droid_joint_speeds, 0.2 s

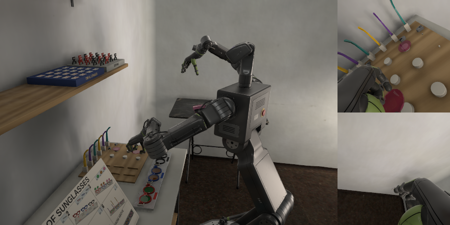R joints 118 43 -77 100 -95 98 -124, 480 -178 453, 0 0 -100, 100 0 0, 96, tips 15 -12 123, 21 106 124, 4 106 125, -13 107 122, -28 104 102. L joints 47 56 -64 110 27 -81 82, 497 303 50, 1 1 -100, -87 -49 -2, 25, tips 16 -20 106, 16 -75 108, 6 -44 65, -10 -42 58, -22 -41 53. Torso joints 453. Base. Camera -480 1206 782, 60 -73 -34, -77 -64 1

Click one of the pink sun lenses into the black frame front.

[0.00, 0.00, 0.00, -0.01, 0.00, 0.00, 0.00, 0.00, 0.000, 0.000, 0.000, 0.000, 0.000, 0.000, 0.000, 0.000, 0.000, 0.000, 0.000, 0.000, 0.000, 0.000, 0.000, -0.17, 0.11, -0.15, 0.79, -0.18, -0.48, 0.51, 0.89, 0.000, 0.000, 0.000, 0.000, 0.000, 0.000, 0.000, 0.000, 0.000, 0.000, 0.000, 0.000, 0.000, 0.000, 0.000, 0.000, 0.000, 0.000, 0.00]
